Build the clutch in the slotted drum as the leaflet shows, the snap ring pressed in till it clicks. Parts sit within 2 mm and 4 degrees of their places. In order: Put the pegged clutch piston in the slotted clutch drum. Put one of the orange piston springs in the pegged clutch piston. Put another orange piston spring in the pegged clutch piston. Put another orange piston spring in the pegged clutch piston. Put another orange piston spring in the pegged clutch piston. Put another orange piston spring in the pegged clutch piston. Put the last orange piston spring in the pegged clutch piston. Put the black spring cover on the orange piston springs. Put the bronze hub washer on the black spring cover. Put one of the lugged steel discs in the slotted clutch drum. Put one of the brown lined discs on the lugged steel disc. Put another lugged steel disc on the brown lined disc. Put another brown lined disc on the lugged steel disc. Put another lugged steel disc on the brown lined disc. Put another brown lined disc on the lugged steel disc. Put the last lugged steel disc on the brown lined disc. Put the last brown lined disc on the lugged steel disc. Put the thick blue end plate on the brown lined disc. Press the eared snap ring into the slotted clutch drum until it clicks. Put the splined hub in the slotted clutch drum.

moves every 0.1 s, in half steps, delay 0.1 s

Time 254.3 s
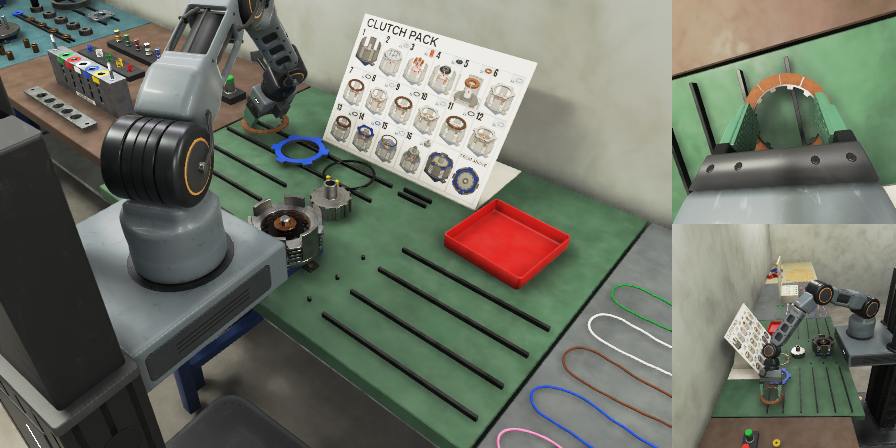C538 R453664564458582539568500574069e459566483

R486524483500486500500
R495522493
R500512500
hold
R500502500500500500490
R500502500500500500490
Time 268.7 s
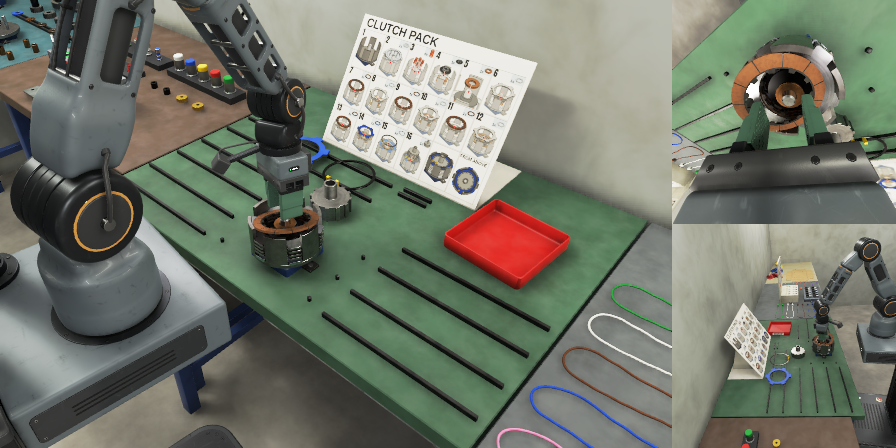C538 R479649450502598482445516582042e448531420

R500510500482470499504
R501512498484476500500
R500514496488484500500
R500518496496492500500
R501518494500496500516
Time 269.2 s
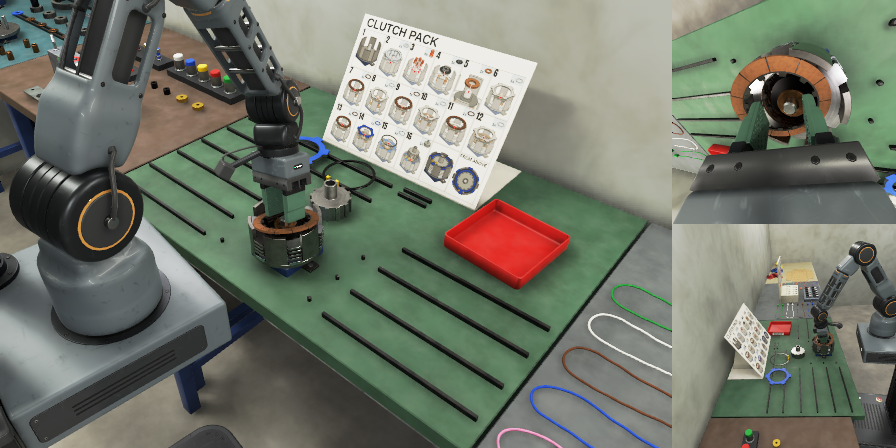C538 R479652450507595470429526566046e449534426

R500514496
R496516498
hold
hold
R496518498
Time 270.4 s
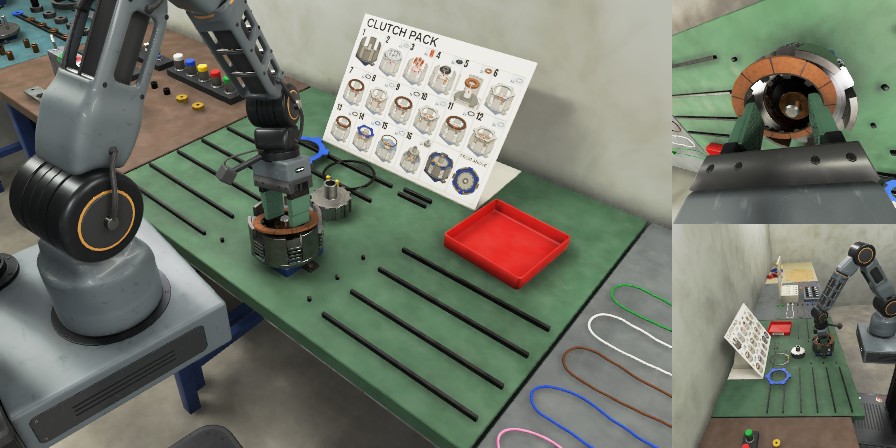C538 R480652449507595469429527565061e449534425

R492494507516500504500
R493496510524498506500
R498498508530498507500
R498502508532498508500
R497502510531498506500
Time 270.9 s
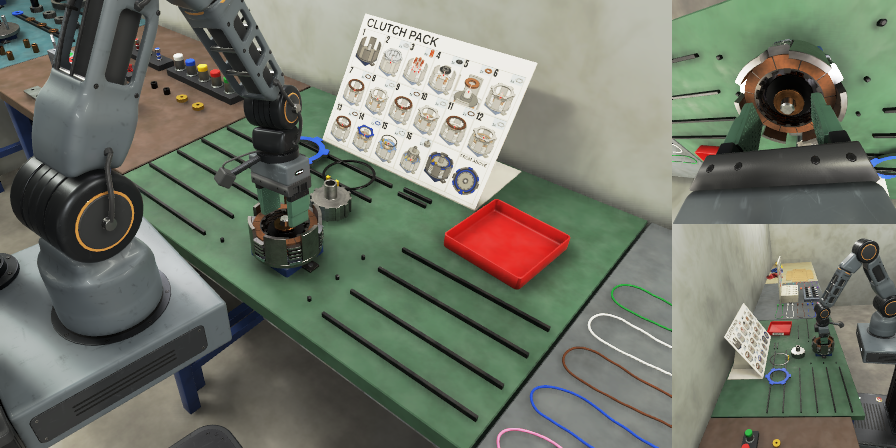C538 R479651451503599487427511568062e448531421

R499502506520498504500
hold
hold
hold
R500500500500498500485
R500502500502494501500
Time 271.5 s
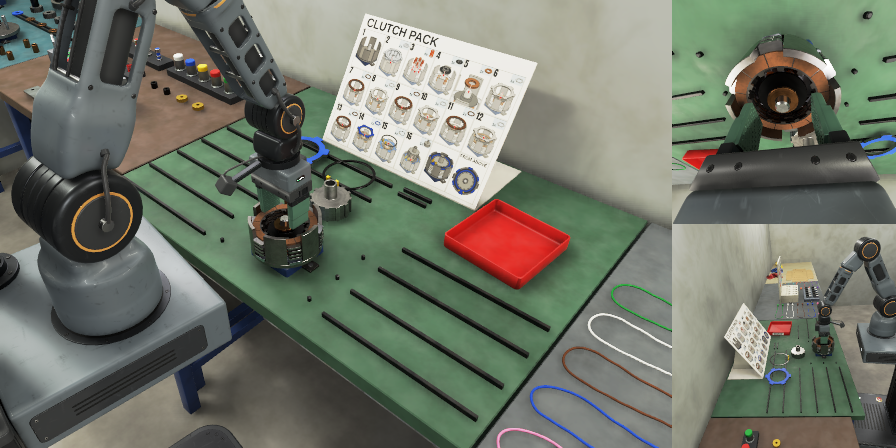C538 R478652452501600499426501567062e448530418

R501504498502490501500
R499506497502488501500
R499506497500486500500
R499506497
R501506498
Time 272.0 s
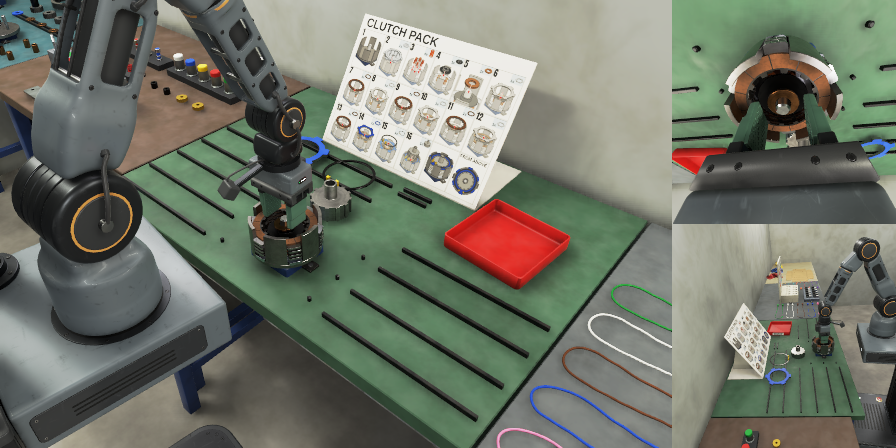C538 R478653451500600500420500560047e449530418

R500508500
R500508500
R500510500
R500510500
R500512500
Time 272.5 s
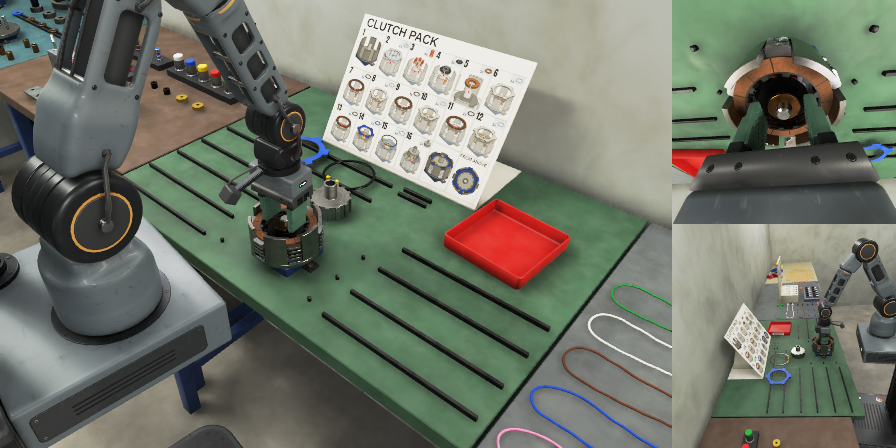C538 R478655451500600500420500560047e450531419

R500510500
R500506500
R502504501500500500515
hold
hold
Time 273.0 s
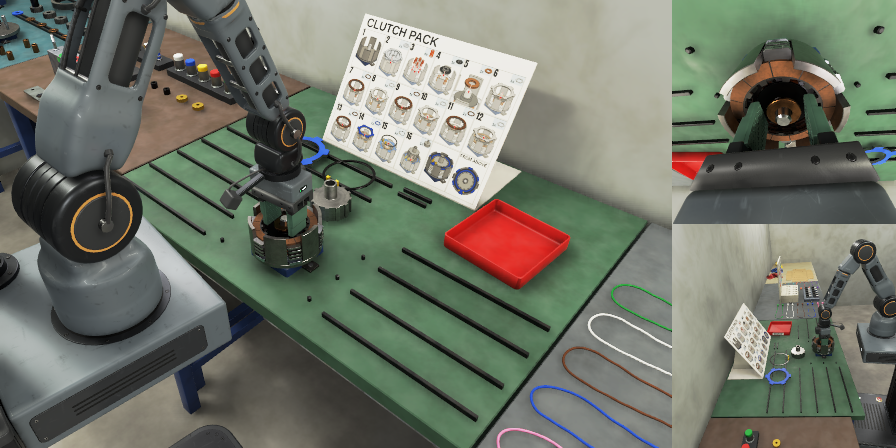C538 R478657451500600500420500560047e451532421

hold
hold
hold
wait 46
R500498500500506500500
R500498500500510500500
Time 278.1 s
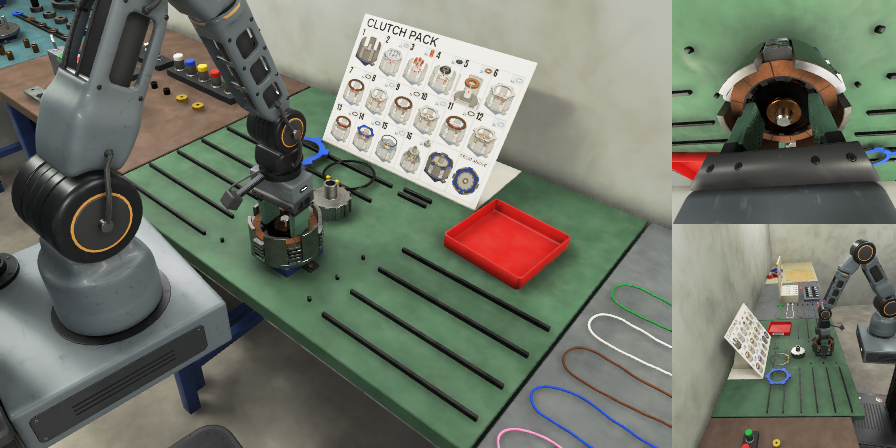C538 R479657451500600500420500560056e451532421

R500498500500512500500
R502498501500512500500
R502500501500508500500
hold
hold
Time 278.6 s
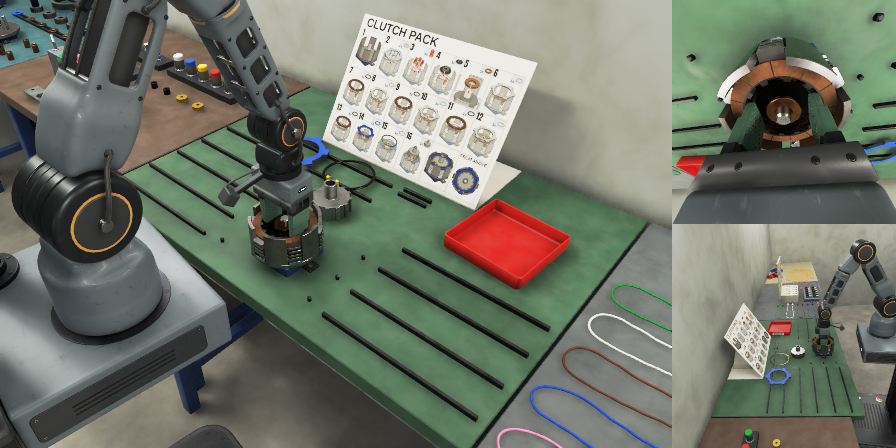C538 R479657451500600500426500567056e451532421

R500500500500500500490
hold
hold
hold
hold
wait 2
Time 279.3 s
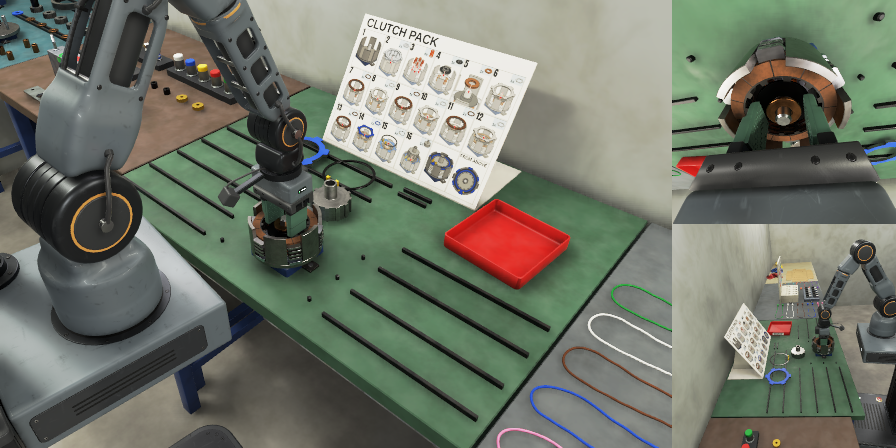C538 R479657451500600500426500567046e451532421

hold
R500482500
R501462503500500500506
R499452522
R500456550
R502476581
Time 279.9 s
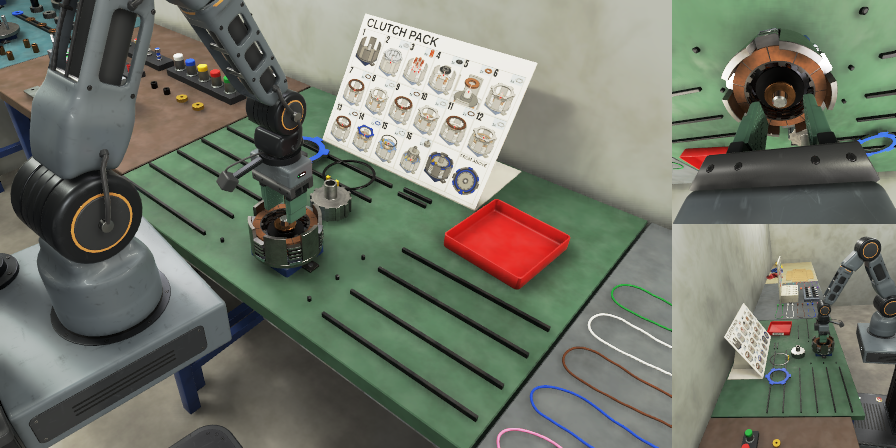C538 R479648456500600500426500567050e447529418

R504496598
R502510606
R502512606
R502516606
R504520605
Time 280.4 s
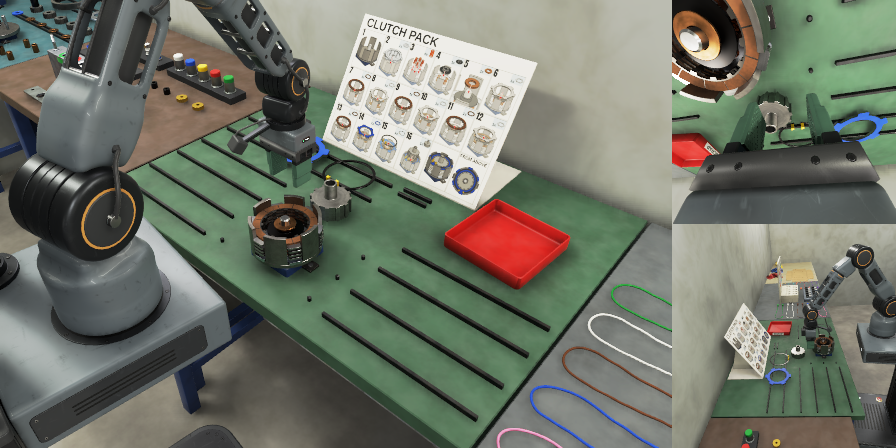C538 R479650483500600499426501567052e449538433

R504522605
R503522604
R503524604
R503524604
R504524605
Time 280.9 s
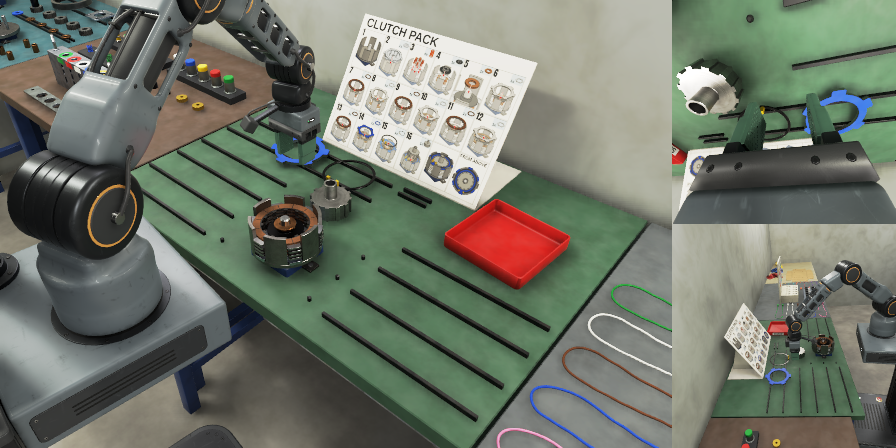C538 R480656511500600499426501567052e451555449

R504524605
R503522599
R503520591
R502516567
R503512545
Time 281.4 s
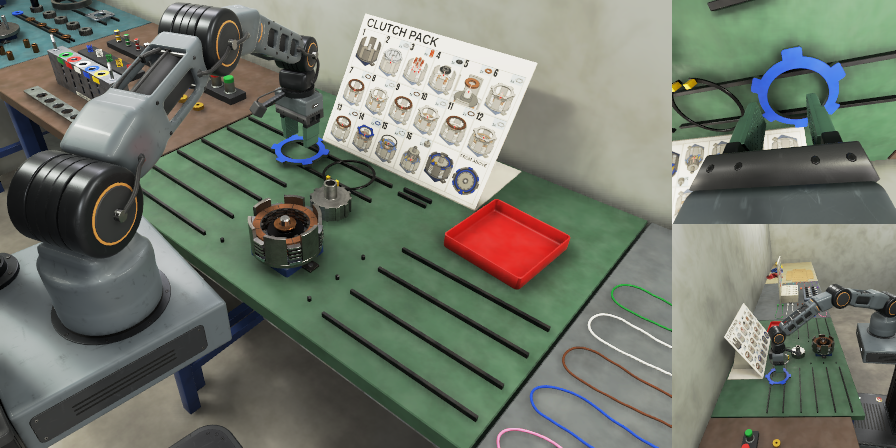C538 R481661534500600499426501567052e452580461

R502504522
hold
hold
hold
R498512499
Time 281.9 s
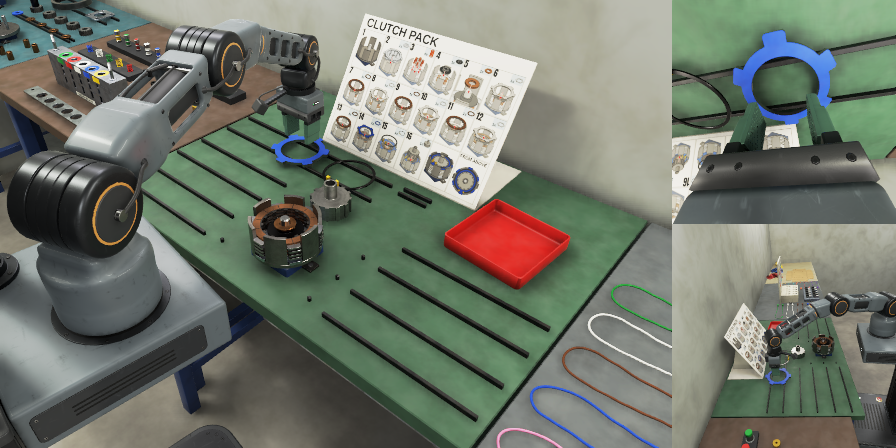C538 R481662537500600499426501567052e452585462

R496522500502500501500
R492530498
R492530498
R496526498
R498520499
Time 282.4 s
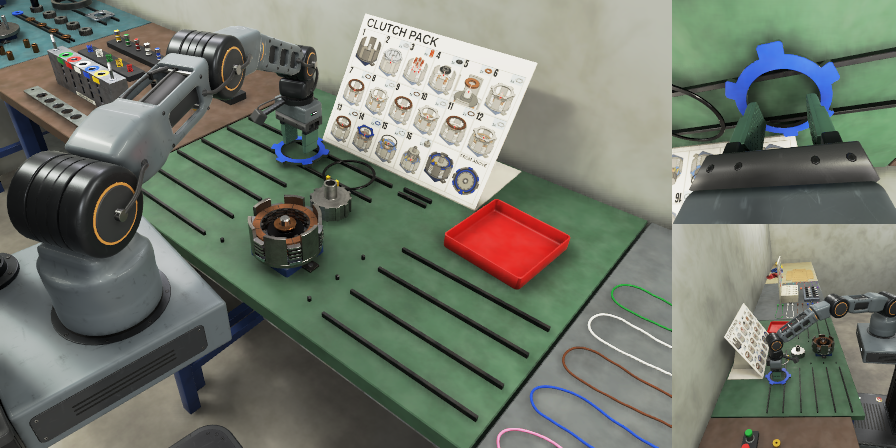C538 R479668537500600500426500567052e452587463

R500514500
R500508500500500500521
R502504501
R502502501
R500502500
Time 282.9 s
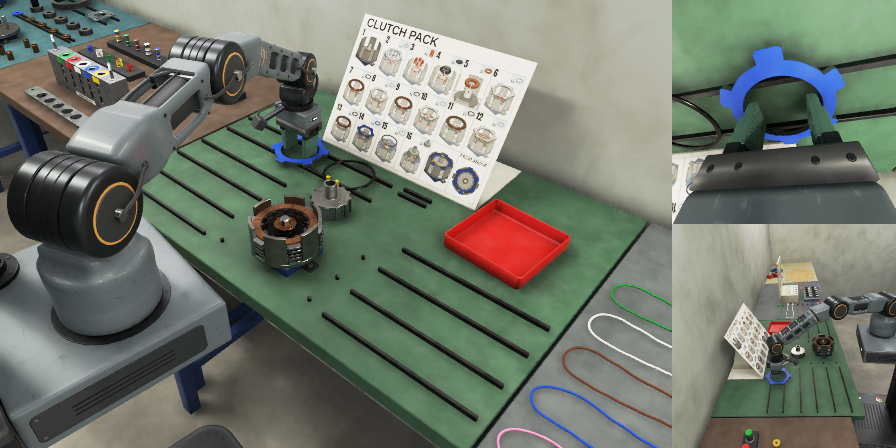C538 R480671537500600500426500567053e452589463

hold
hold
hold
hold
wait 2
R500478496
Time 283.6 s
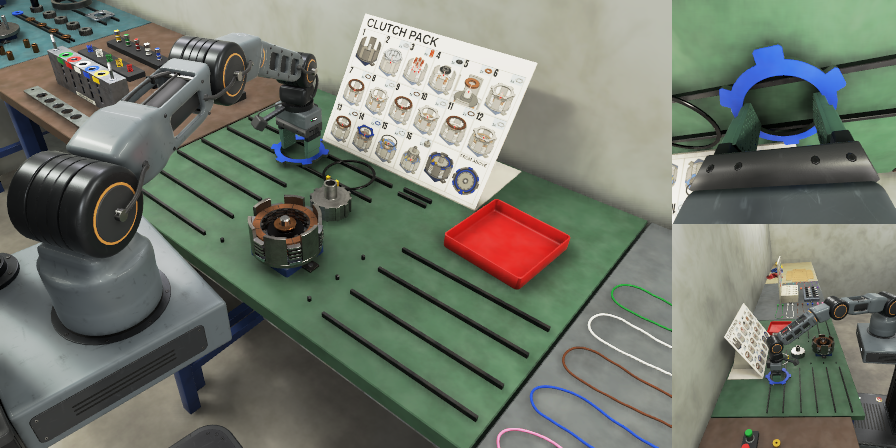C538 R480671537500600500426500567066e452589463

R500458488
R500448462
R501456428
R500460404
R499462393
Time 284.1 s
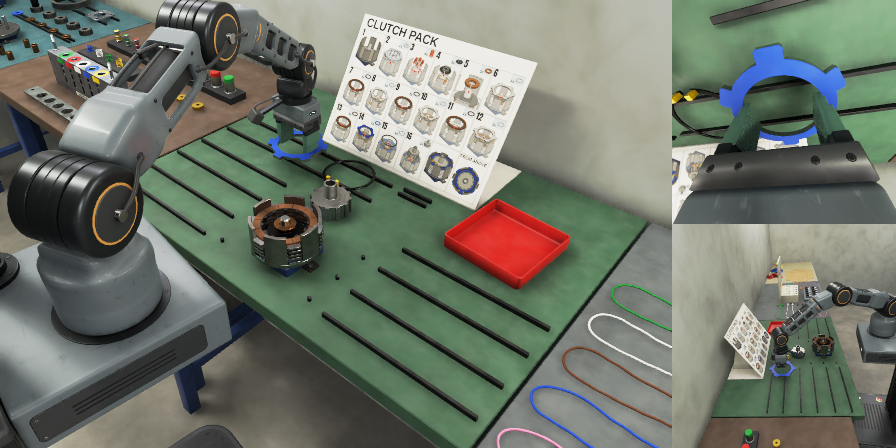C538 R479661524500600501426500567066e452567456

R498464387
R499464385
R500464386
R499466388
R499470388
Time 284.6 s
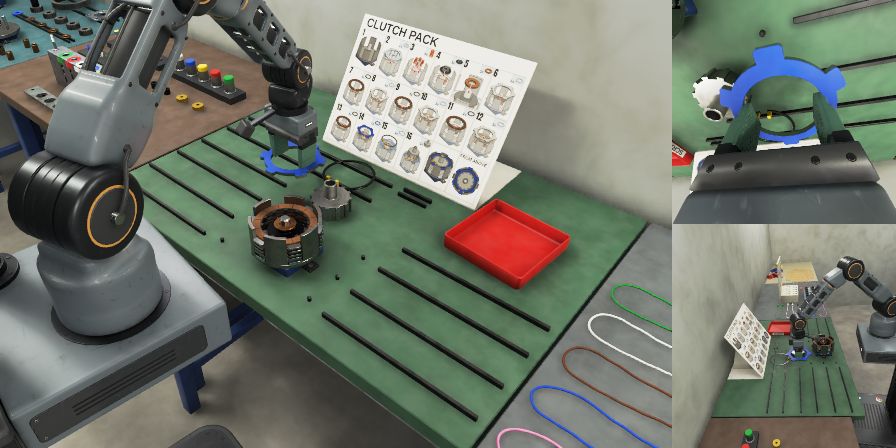C538 R479653497500600501426500567066e451547443

R500476386
R501484385
R500492384
R499498388
R500500395
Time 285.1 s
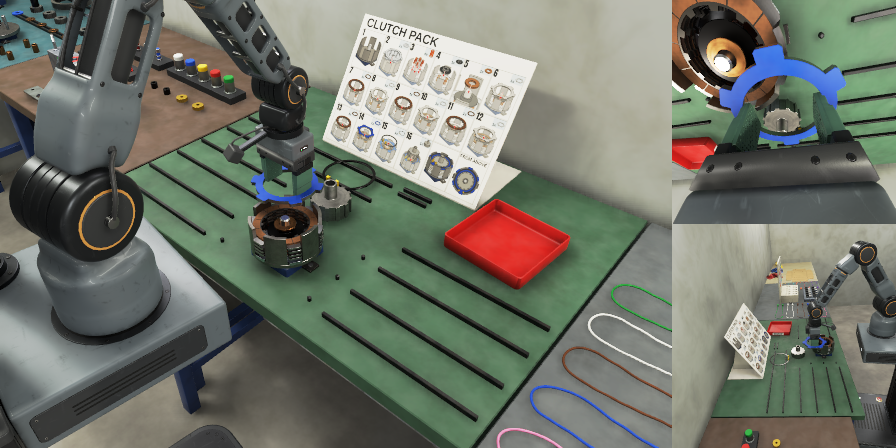C538 R479648464500600501426499567066e448531422

R501502419
R501504444
R502504471
R501500489
hold
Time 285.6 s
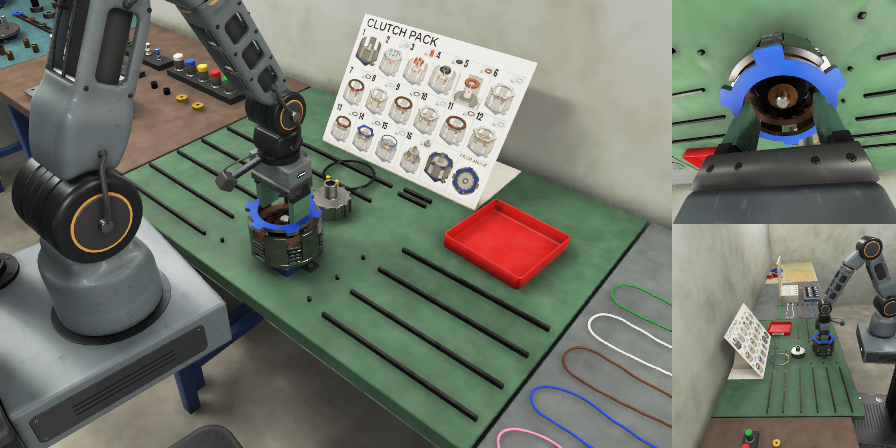C538 R479649451500600500426500567066e447529416

hold
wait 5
R500500500
R500502500
R500504500
R502504501
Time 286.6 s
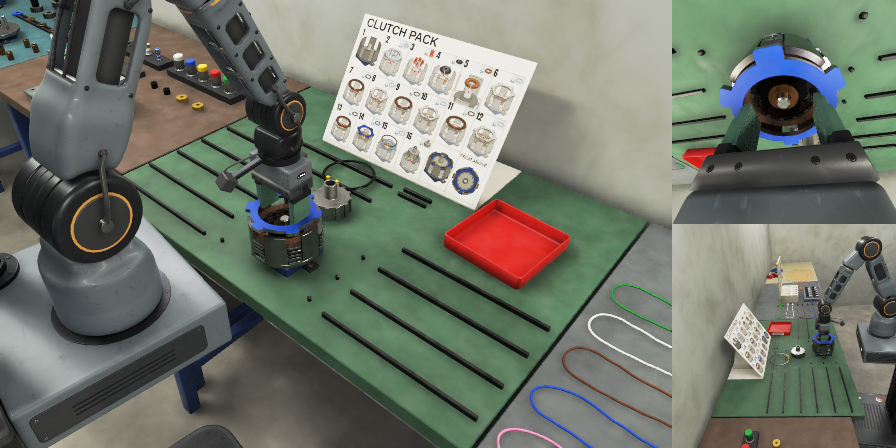C538 R479650451500600500426500567066e447529416

R502506501500502500500
R501506498
R501508498
R500508500
R500510500
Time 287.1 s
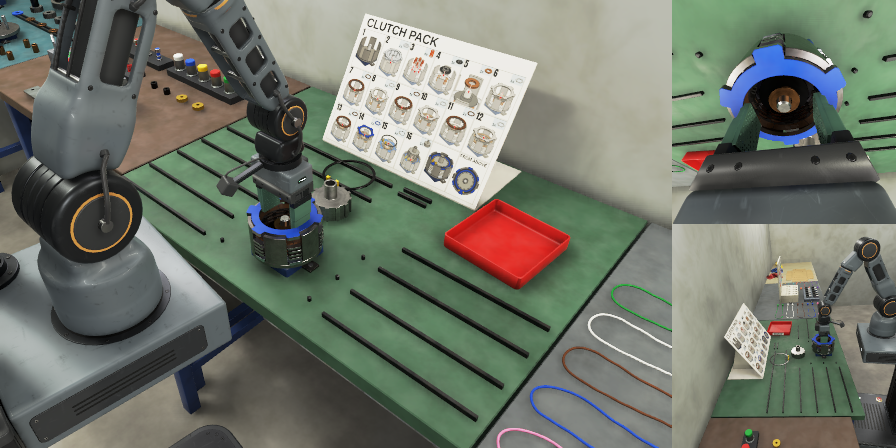C538 R479652451500600500426500568066e449530418

R500508500
R500508500
R500508500
R500506500
hold
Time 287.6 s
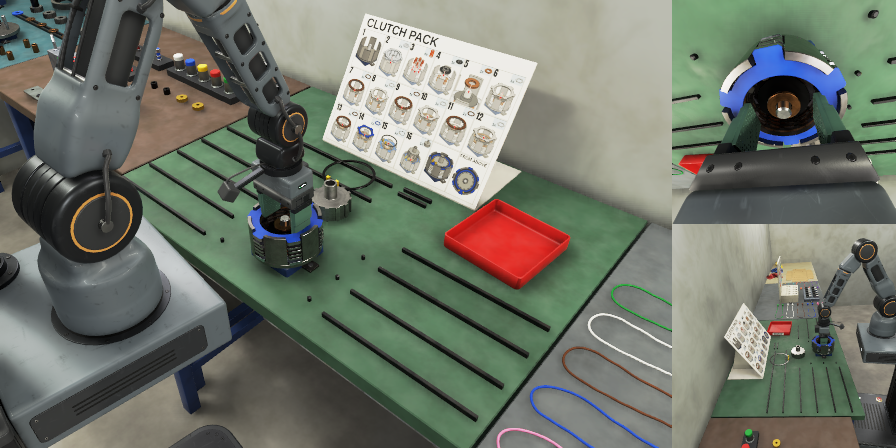C538 R479655451500600500426500568066e450531419

hold
R500498500500500500490
hold
hold
hold
hold
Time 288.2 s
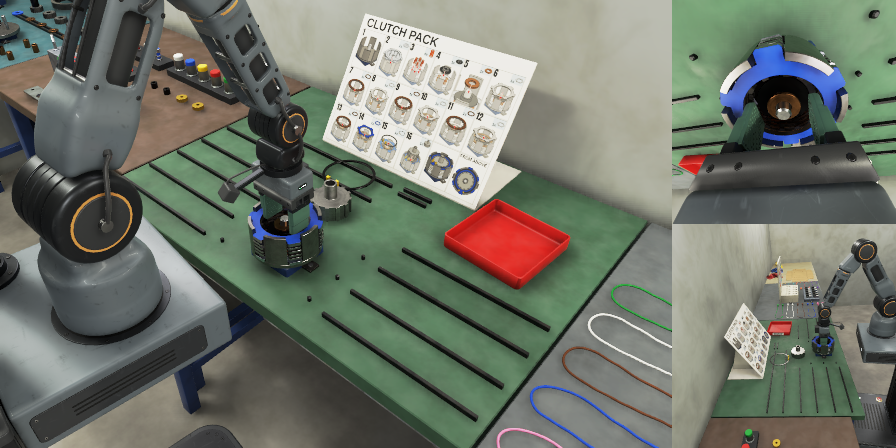C538 R479655451500600500426500568056e450531419

hold
R500480500
R502462505500500500510
R515460531500508500500
R530474562500516500500
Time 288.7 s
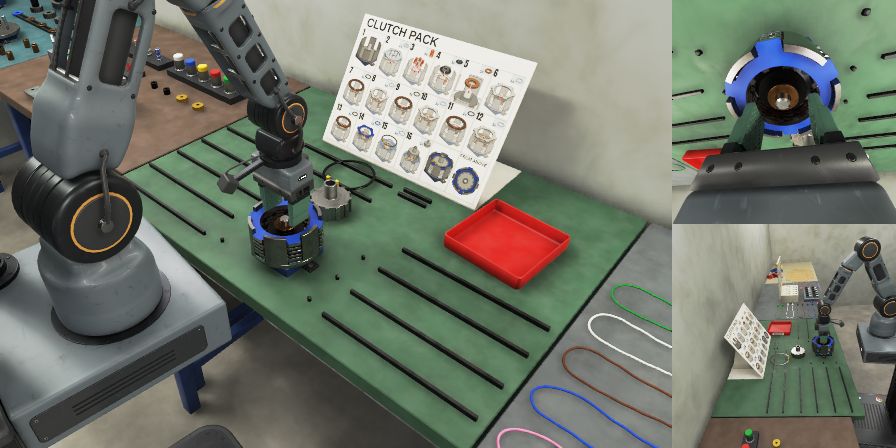C538 R480649454500600500428500569056e448529417

R542492586500522500500
R546504596500524500500
R547512598500524500500
R548516599500524500500
R547520598502524501500
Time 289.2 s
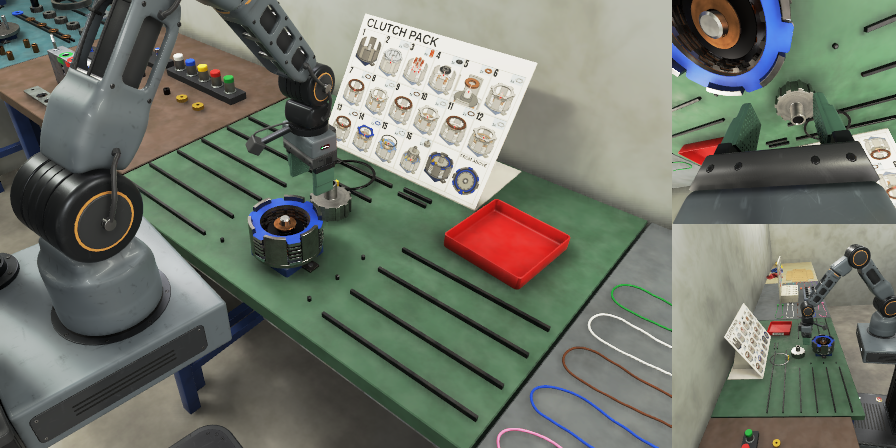C538 R492650478500600500444500583066e455540431

R548520597502524501500
R548526597500524500500
R546532596501524498500
R542538589501524498500
R538538577503520499500
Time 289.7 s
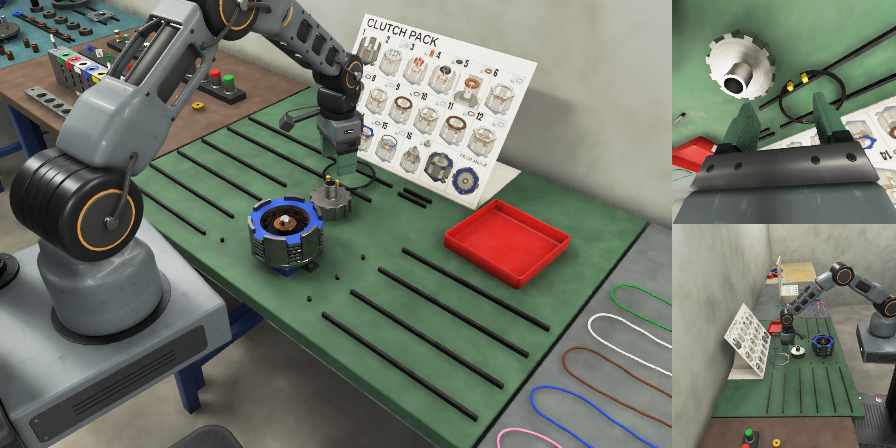C538 R504657503500600499463500593066e463560446

R529532559502514501500
R519522540500510500500
R510510519
hold
R502500501503500499500
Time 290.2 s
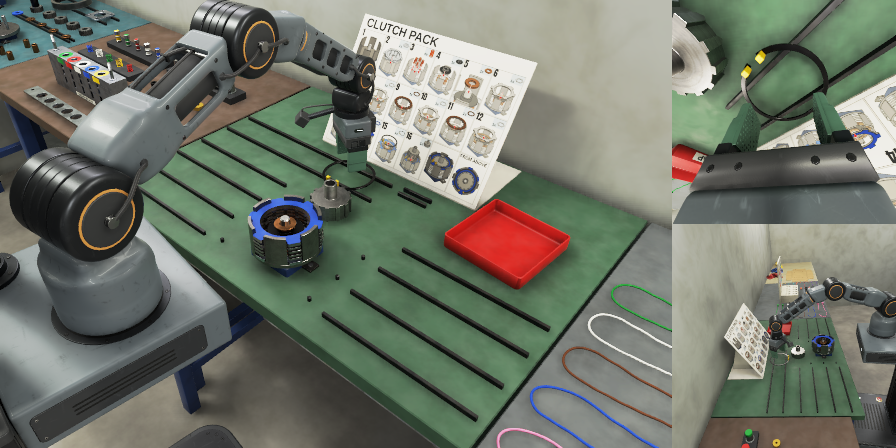C538 R508662512500600499471501596066e466572451

hold
hold
R496514498
R494526499
R495532502
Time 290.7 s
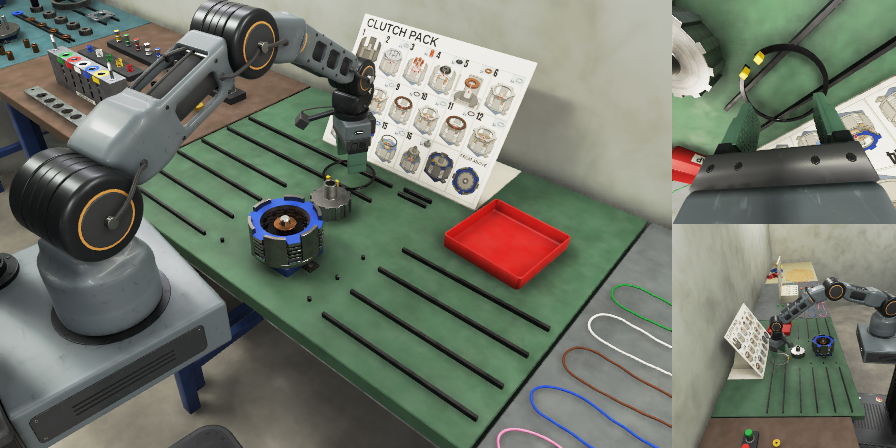C538 R508665512500600500471500596066e466573451

R496528503
R497526501
R500522500
R500514500
R500508500500500500519
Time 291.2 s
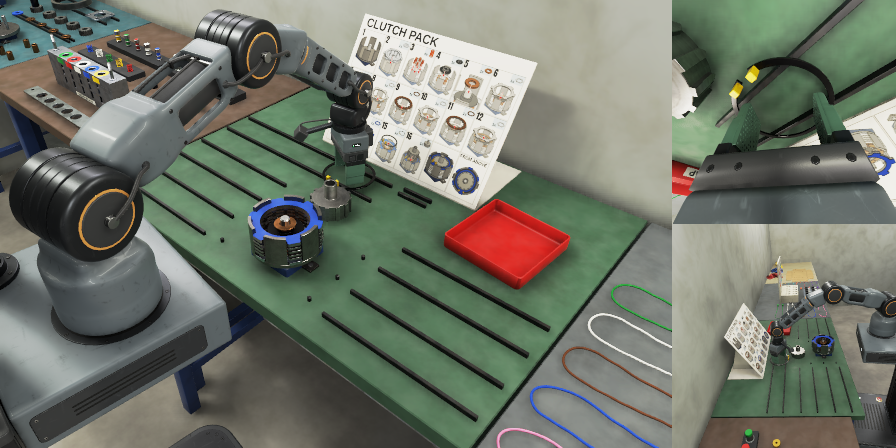C538 R507671512500600500471500596066e467577452

R500504500
hold
hold
hold
hold
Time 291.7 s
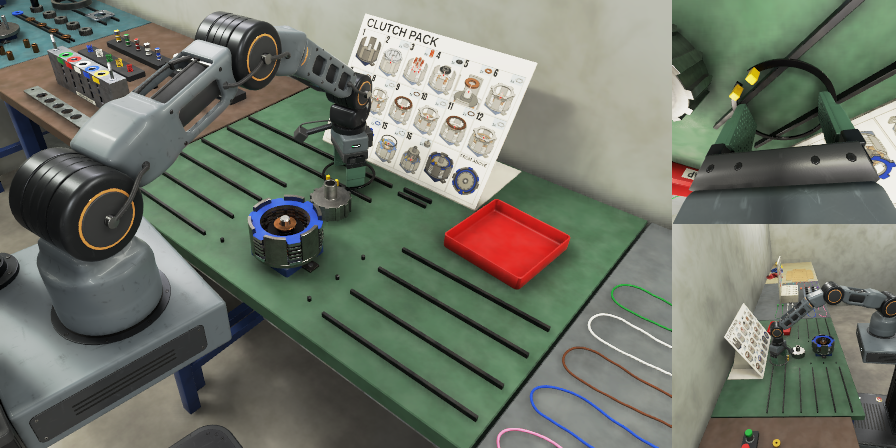C538 R507671513500600500471500596079e467577453

R502506496
hold
hold
R500484496
R499462490
R489436471
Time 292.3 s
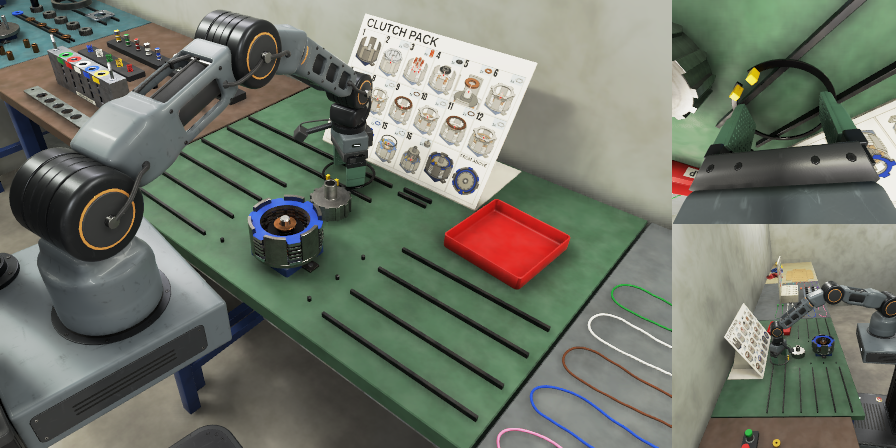C538 R507669512500600500471500596080e466576452

R476428448
R467432427
R460444414
R454460404
R452470401
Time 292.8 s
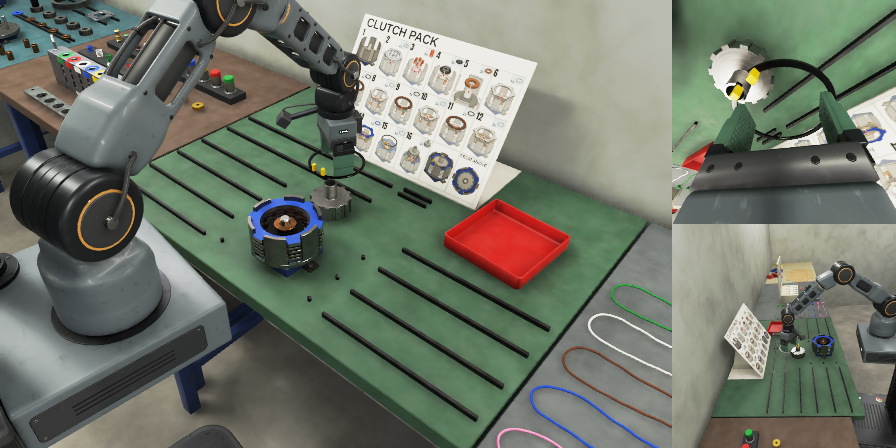C538 R498652493500600501471499596080e460549439

R452478399
R453484397497498501500
R452492396
R452496396
R453500402
